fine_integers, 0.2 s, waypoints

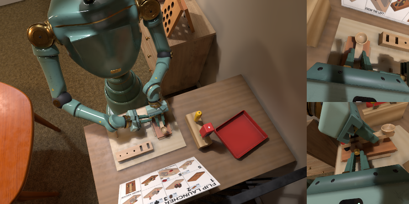R 439 89 54, 1 88 -48, 100 -1 0, 15. L 494 143 66, 64 -1 -77, 0 -100 0, 20. Base. Camera 798 33 1078, -40 10 -91, 33 94 -4
43947,8890,5381,-15782,-15569,-9349,1452,49404,14301,6598,29515,-45,10626,1994,0,0,0

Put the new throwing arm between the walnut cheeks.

44030,9969,5335,-15802,-15548,-9372,4,49391,14314,6597,29514,-35,10624,15,21,16,1
